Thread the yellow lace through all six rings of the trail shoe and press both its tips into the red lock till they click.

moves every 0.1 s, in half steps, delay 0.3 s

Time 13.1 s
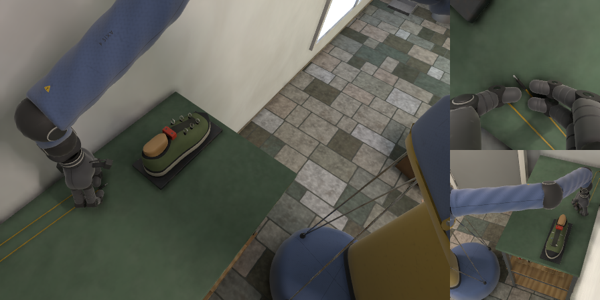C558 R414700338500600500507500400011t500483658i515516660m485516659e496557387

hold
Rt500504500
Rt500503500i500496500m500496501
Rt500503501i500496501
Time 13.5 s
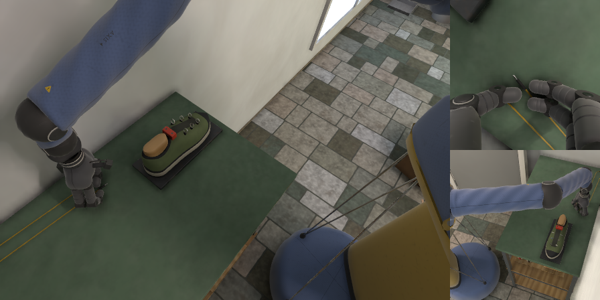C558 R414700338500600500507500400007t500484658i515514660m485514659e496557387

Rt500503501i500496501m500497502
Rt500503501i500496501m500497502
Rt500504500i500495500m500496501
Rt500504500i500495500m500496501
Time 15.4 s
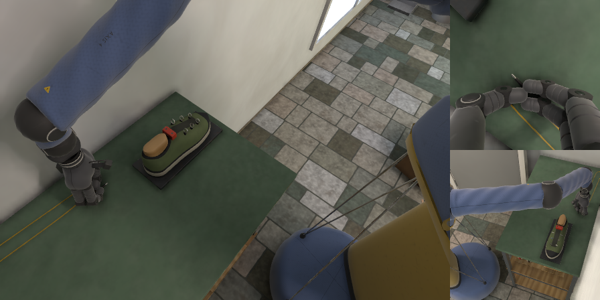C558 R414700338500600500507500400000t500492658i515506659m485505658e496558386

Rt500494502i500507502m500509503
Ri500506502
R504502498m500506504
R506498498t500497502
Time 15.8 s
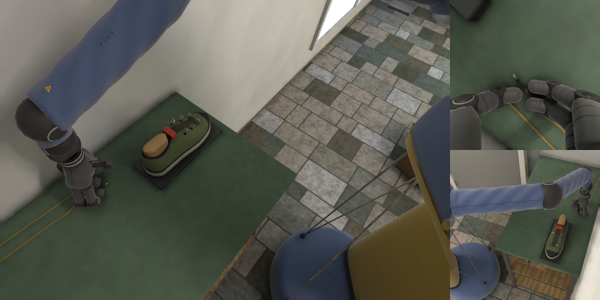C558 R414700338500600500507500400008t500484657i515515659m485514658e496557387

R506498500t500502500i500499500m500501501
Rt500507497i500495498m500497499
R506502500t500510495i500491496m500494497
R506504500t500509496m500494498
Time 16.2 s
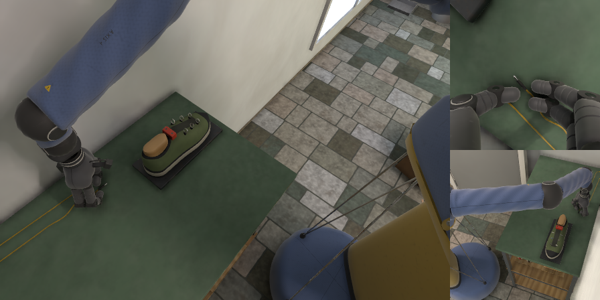C558 R414700338500600500507500400015t500480659i515519661m485517660e496557387

R504504502t500504499i500496499
R502502500t500499504i500498503m500498503
Rt500494504i500503503
Rm500499503
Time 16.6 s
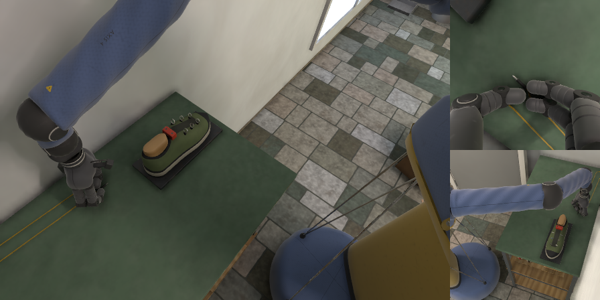C558 R415700338500600500507500400000t500490655i515511657m485512657e496557387

Rm500497502
hold
Rm500497502
Rm500497502
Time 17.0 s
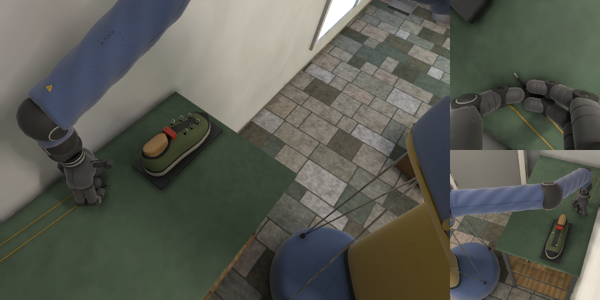C558 R415700338500600500507500400002t500487658i515512659m485510659e496557387

Rm500500501
Rt500503499i500498499m500499500
Rt500507497i500495498m500497498
Rt500509496i500493497m500495498
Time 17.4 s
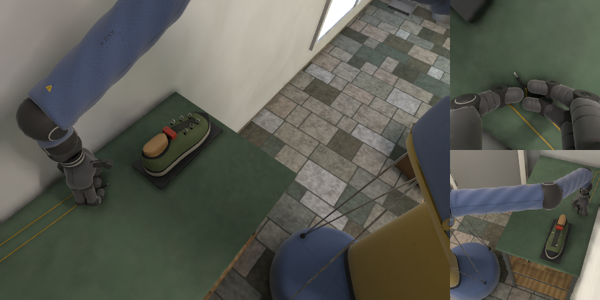C558 R415700338500600500508500400001t500486658i515513659m485506659e496557387

hold
Rt500505498i500496499m500496499
Rm500497500
Rt500501500i500498500m500499501
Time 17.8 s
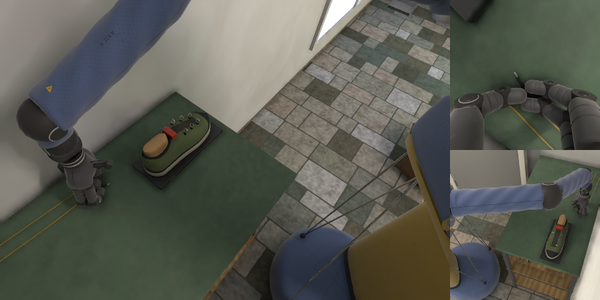C558 R414700338500600500507500400000t500492655i515508657m485504657e496558387

Rt500499501i500500501m500501502
Rm500501502
R504502500t500499501
hold
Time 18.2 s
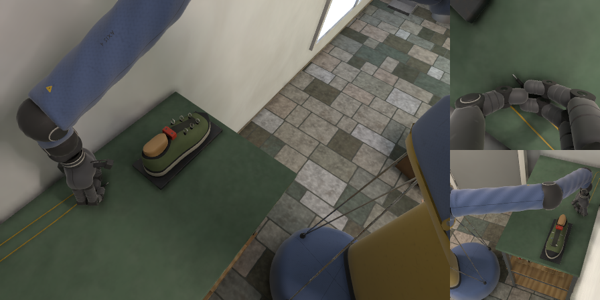C558 R415700338500600500507500400000t500493655i515508658m485502657e496558387

Rt500501500m500500501
Ri500499500
R504498500m500499501
R504492500t500502500
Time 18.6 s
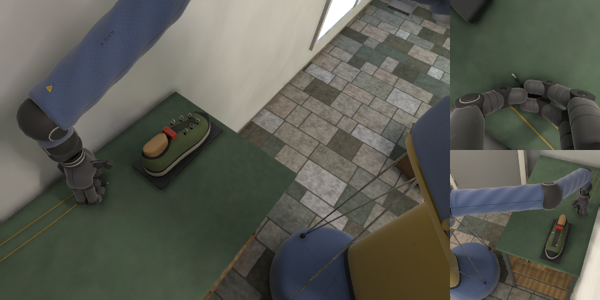C558 R415700338500600500507500400000t500492656i515508658m485503657e496558387

R504486500t500503499i500498500m500498500
R502482498
R502478496t500504498i500497499m500496499
R502474496t500503499m500497499
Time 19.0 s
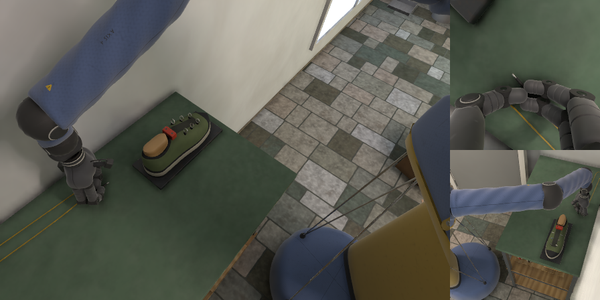C558 R415699339500600500507500400000t500492657i515507658m485503658e496557388

R502478498t500501500i500499500m500499500
hold
hold
hold
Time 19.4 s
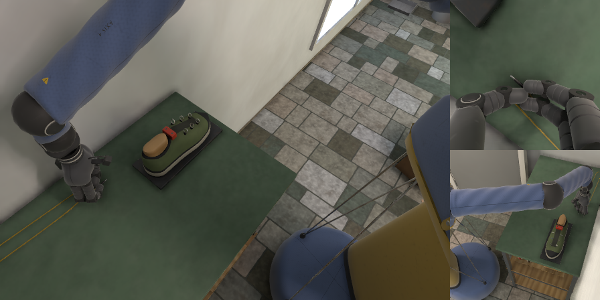C558 R415695339500600500507500400000t500493657i515507659m485503659e496555389

R502506498m500498499
R502516498t500502499
R502518498i500498499m500497499
R502514498e497514482
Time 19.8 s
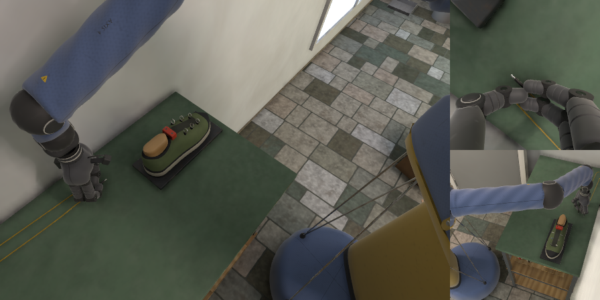C558 R415695339500600500507500400000t500493657i515507659m485503659e496554389

R504508498t500499500i500501500m500501500
Rt500494501i500506501m500508501
Rt500490501i500509501m500513501
R502496500i500508501
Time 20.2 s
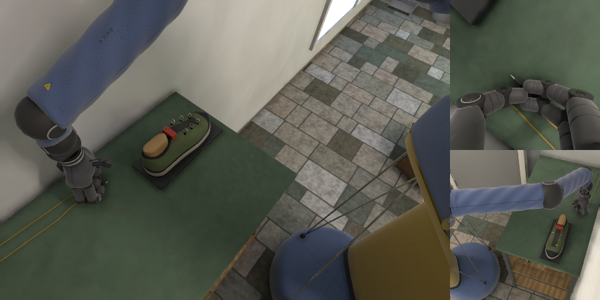C558 R415699338500600500507500400000t500493657i515506659m485503659e496556387

hold
hold
Ri500501500
hold
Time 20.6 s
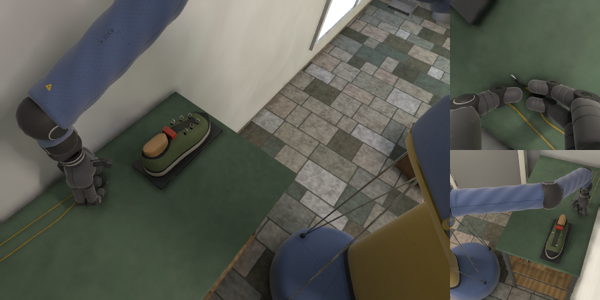C558 R415699339500600500507500400008t500484658i515515660m485514660e496556387

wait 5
R502496500
hold
R502496498
hold
R502496498
R502492500
R504486500
R504484502
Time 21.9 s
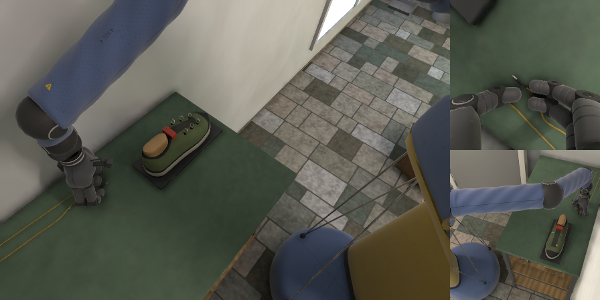C558 R415699339500600500507500400011t500482658i515516660m485516660e496556388

R504484502
hold
hold
hold
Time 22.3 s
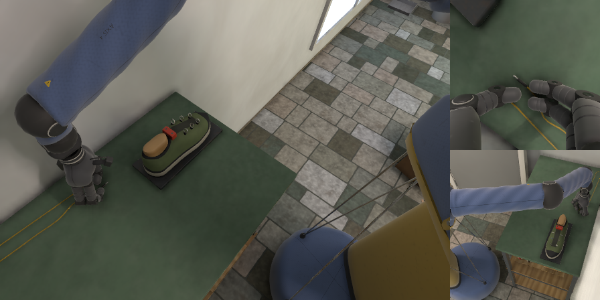C558 R415697339500600500507500400011t500482658i515516660m485516660e496555389

R504498494500488500500
R506500492500476500500
R504504494500480500500
R502508496500488500500e498522488
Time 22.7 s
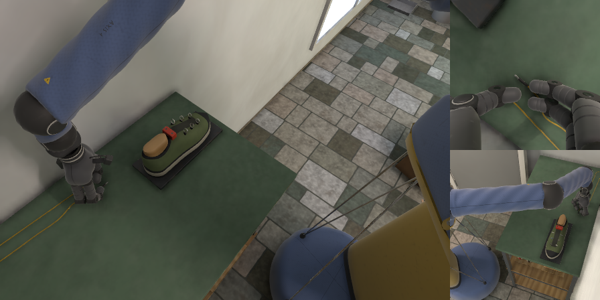C558 R415696339500600500507500400011t500482658i515516660m485516660e496554389

R502510498e500532494
R502510500e502530496
R502510500e500524492
R504508498e498522490
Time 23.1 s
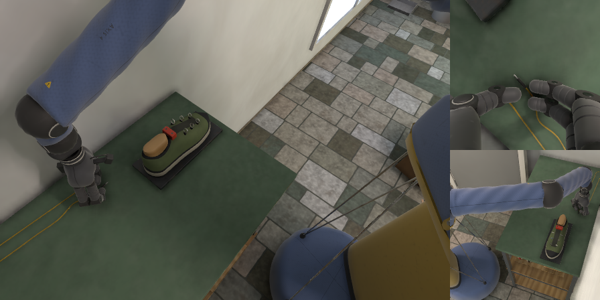C558 R415698338500600500521500402011t500482658i515516660m485516660e496555388

R504506498
Rt500505500i500495500m500496501
R504506498502500500500
hold
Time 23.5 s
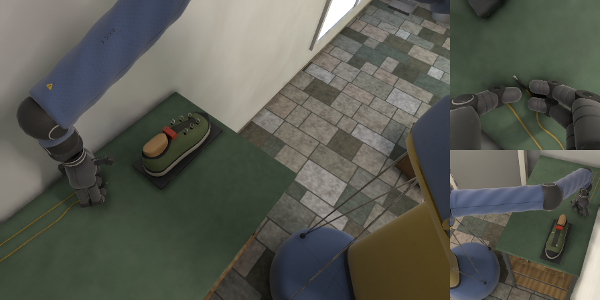C558 R415700338500600499522499402011t500482658i515516660m485516659e497558389

Rt500503500i500495500m500502501
Rt500503501
Rt500503501i500496501
Rt500503501i500496501
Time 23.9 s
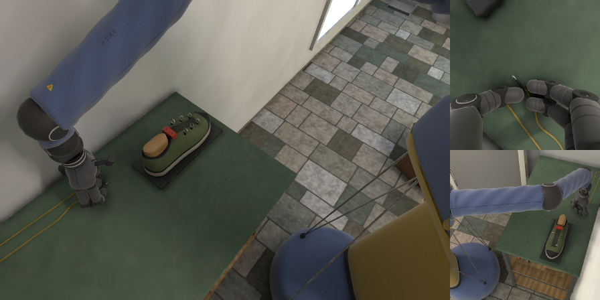C558 R415700338500600500522500402002t500487658i515512660m485512659e496558388

Rt500503501i500496501
Rt500499500i500500501
Rt500502499i500498499m500499501
hold
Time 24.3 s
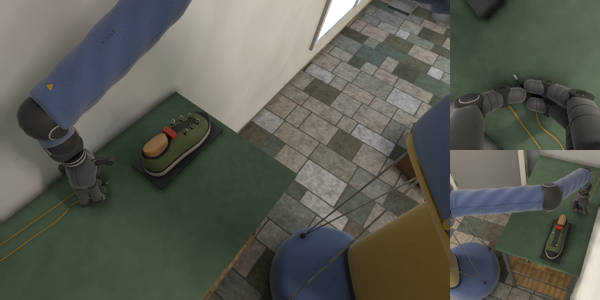C558 R415700338500600500522500402000t500490658i515507660m485514658e497558388

Rt500502499i500498499
hold
hold
R504488500
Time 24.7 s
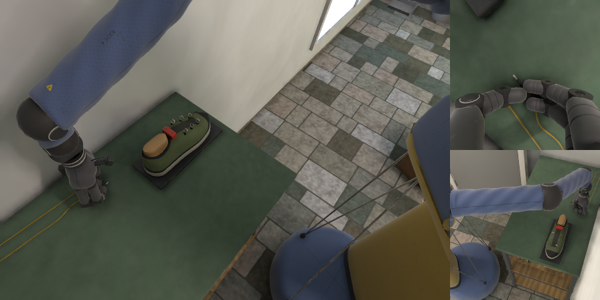C558 R415700338500600500522500402000t500491658i515506660m485513658e496558388

R504472502500502500500
R506456512500510500500
R513450526500520500500
R521454545500526500500
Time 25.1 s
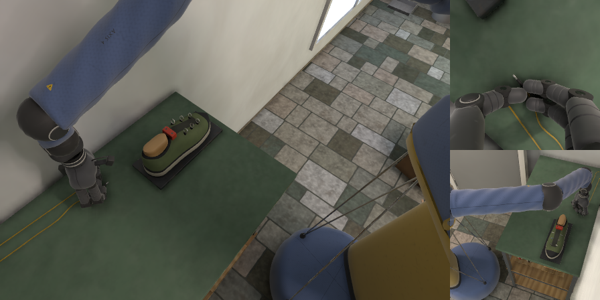C558 R416699338500600500522500402000t500491658i515506660m485513659e497558389

R526460561500528500500e516482563
R534466573500526498500e522482569
R542464575500522498500e526480577
R548462576500514500500
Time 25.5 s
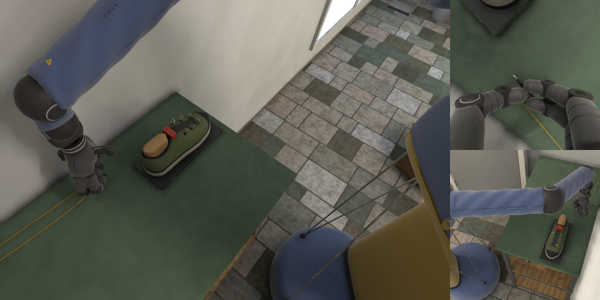C558 R418690344499600500509500400000t500491658i515506660m485513659e499552399

R554464576500508500500
R556462574
R554460564496502502500e549474586
R549462548488502512500e563468596
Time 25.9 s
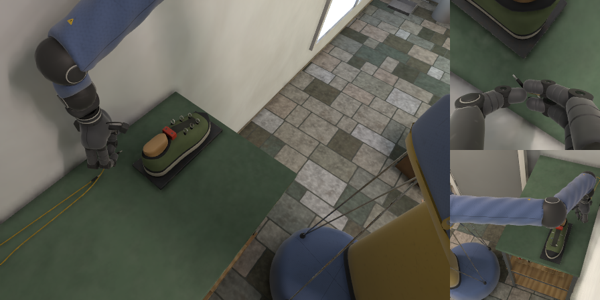C558 R426683361499600500493500400000t500491658i515506660m485513659e506546417

R541462535481500519500
R539460527477500523500
R539456525475500527500
R541458523473498527500
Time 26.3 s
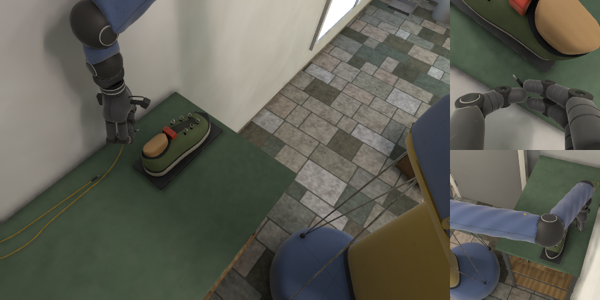C558 R437675375494600496490495401000t500491658i515506660m485513659e519539439

R543462521473498529500
R541470517473500529500e617532592
R544482513473500529500e617538582
R548490502473498529500e614544572
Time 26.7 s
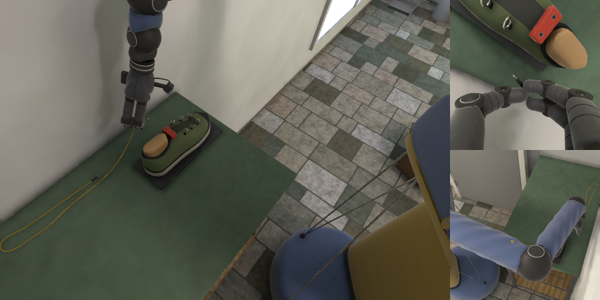C558 R446667381475595479493477403000t500492658i515506660m485513659e541540464

R554498490473498529500e610548562
R547502483479498521500
R533510479
R517510481496500504500
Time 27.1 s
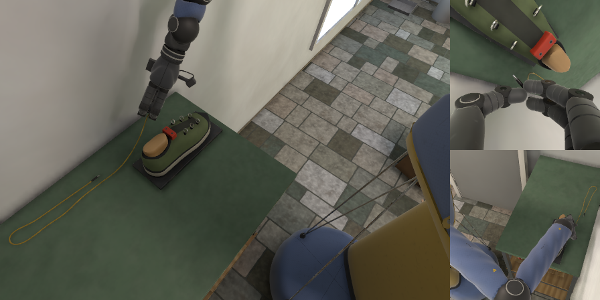C558 R455662383457582463501459409000t500492658i515506660m485513659e566546481

hold
hold
hold
hold
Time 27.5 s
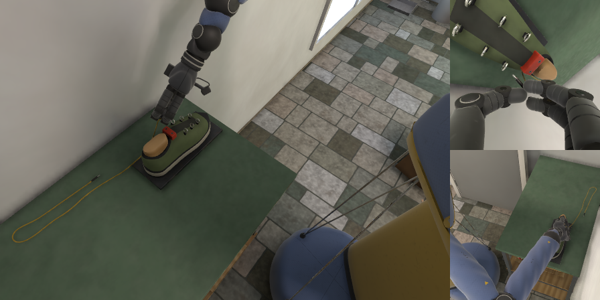C558 R462664379449574456505451413000t500492658i515506660m485513659e575552486

hold
hold
hold
R502502500502504498500
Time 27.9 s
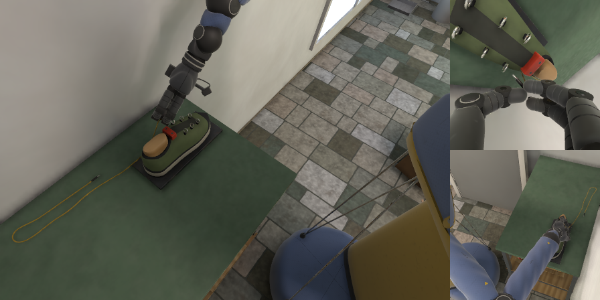C558 R462664379449573455505451413000t500492658i515506660m485513659e576552486

R502508502502506496500
R502510504502508494500
R506510504502508496500
R508508502502504498500
R510506502
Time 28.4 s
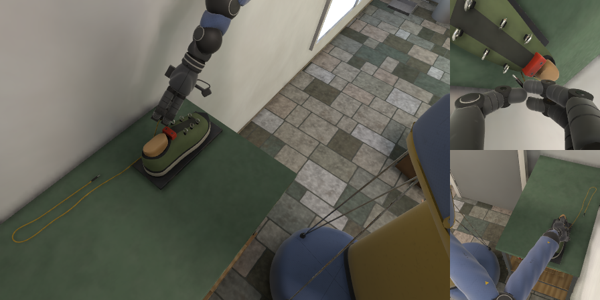C558 R462665380449575457502451413000t500492658i515506660m485513659e575552486

R512506502506502500500
R512506502512504502500
R512504502510510508500
R512504506504516512500
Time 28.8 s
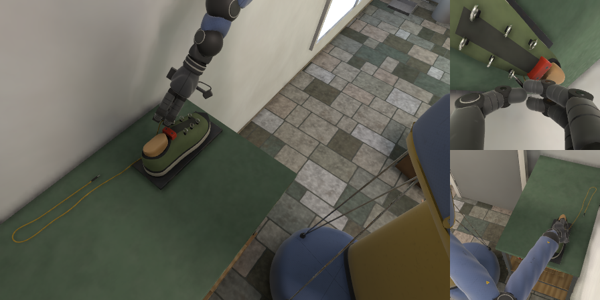C558 R463668381449576459498452412000t500492658i515506660m485513659e574553486

R516502507499522516500
R514500508497524518500e528520513
R510500504498516512500e516510509
hold
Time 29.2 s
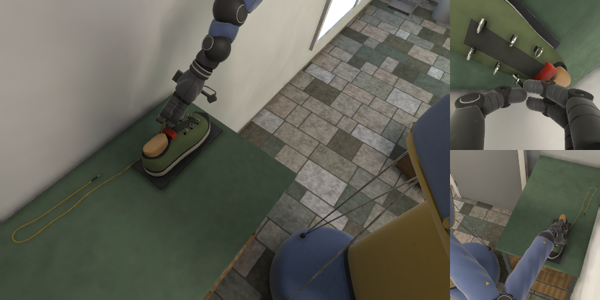C558 R465669382443576468494457410000t500492658i515506660m485513659e576554486

hold
hold
hold
hold
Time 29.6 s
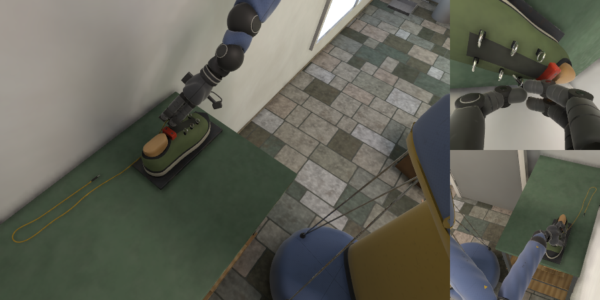C558 R466670384434570474487455412000t500492658i515506660m485513659e579557487

hold
Rt500497500i500503500m500501500
Rt500492501i500508501m500503501
Rt500491501i500509501
Rt500491501
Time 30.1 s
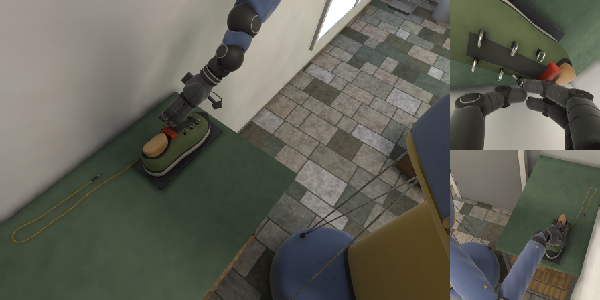C558 R466670384434570474488455412000t500492658i515506660m485513659e579557487

Rt500494501i500504500
Rt500498501
Rt500501500
hold
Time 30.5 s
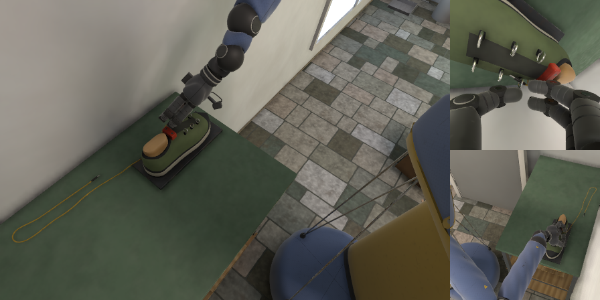C558 R466670384434570474488455412009t500483658i515514660m485515660e579557487

hold
R502492500492490500500t500502499i500499499m500499499
R504488504486480502500t500504498i500496498m500497498
R508490508482474503500t500501499i500499499m500499499
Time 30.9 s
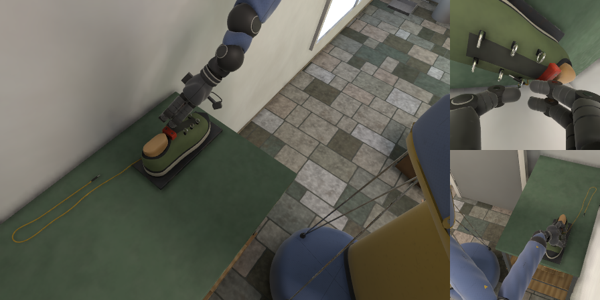C558 R466670384434570474488455412011t500482659i515516660m485516660e579557487

R510498506478470503500t500504499i500497499m500497499
R510502506476468503500t500506497i500495498m500495498
R510504506476468503500t500507497i500494498m500494498
R510504506476470505500t500499501i500500501m500500501
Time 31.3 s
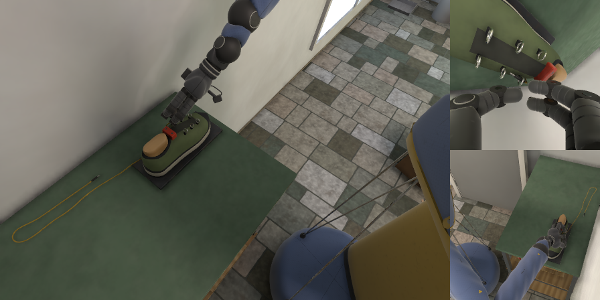C558 R467669384438566457501446416007t500484657i515514659m485514659e585557490

R510508504476470505500t500495503i500503502m500504502
R508510504476470505500e480516491
R504510502476472505500e470520487
R502506500486482504500t500499501m500501501e476518489
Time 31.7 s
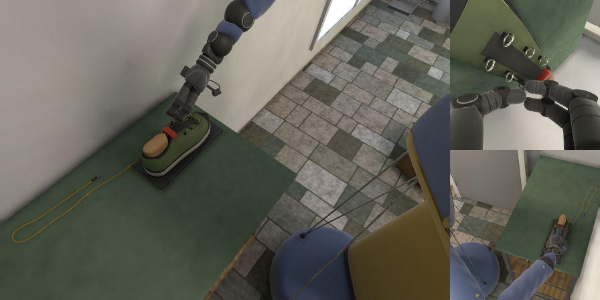C558 R470670385449554433520432429000t500489656i515511658m485510658e589559491

hold
hold
hold
R502498498500500500500
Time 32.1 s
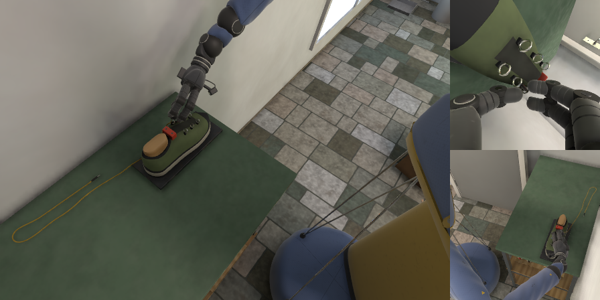C558 R470672386460543419533425443006t500485658i515513660m485514660e585562489

hold
R500498498502506498500
R500498496506516492500
R502500496508520490500
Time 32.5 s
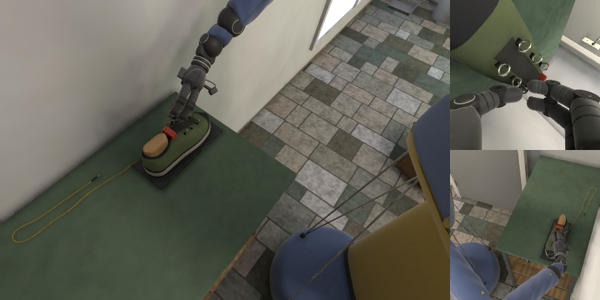C558 R470672386460543419533425443007t500484659i515513660m485514660e585562489

R502500496508518492500
R500502496504512494500
R498502494502506498500
R498502496
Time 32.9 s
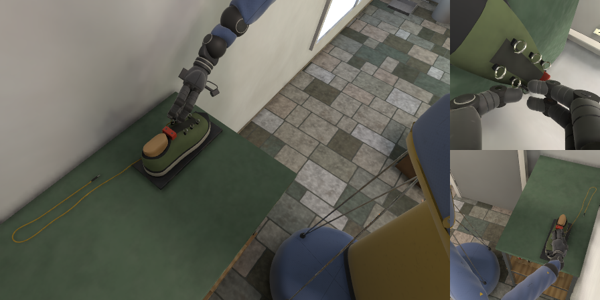C558 R470673386454549426522426437007t500484659i515513660m485514660e587562490

hold
hold
R502496498t500505500i500497501m500496500
Ri500496501m500495500
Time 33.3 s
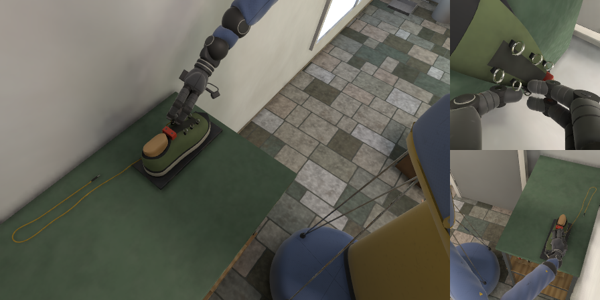C558 R469674385452551429519426435007t500484659i515513660m485514660e587562490

Rt500505500i500495500m500495500
Rt500501500i500498500m500498500
Rt500502499i500498499m500498499
Rt500505497i500496498m500496498
Rt500508495i500493496m500493496
